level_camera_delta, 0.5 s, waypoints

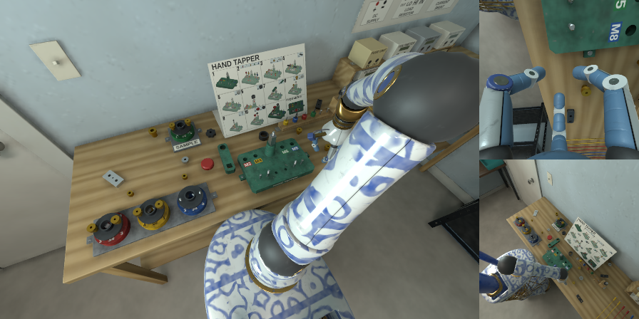R 305 578 434, 0 100 1, 25 -1 97, 44, tips 0 -30 147, 26 15 147, -26 15 147. Base. Head -22 55. Camera 676, 0 82 57, 100 0 0

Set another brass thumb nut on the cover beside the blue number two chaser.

R499500500500500499499t500500500i499500500m500499500 B500488500 E501500
